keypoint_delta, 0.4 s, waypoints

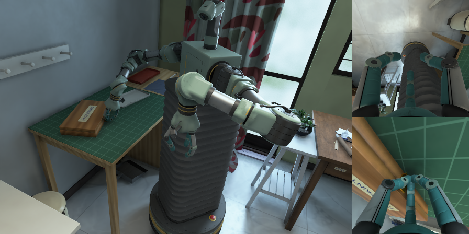R -357 788 1245, -31 95 0, 45 15 -88, 0, tips 0 -5 146, 5 4 147, -6 4 146. L 66 513 651, 0 100 0, -100 0 -5, 48, tips 0 32 146, 28 -16 147, -28 -16 147. Base. Camera 817, 4 51 86, 100 -8 0

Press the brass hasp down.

R530444500485498561549513439t500461501i532517500m469517501 L498500501496499499505499500t500500500i500500500m500500500 B501500500
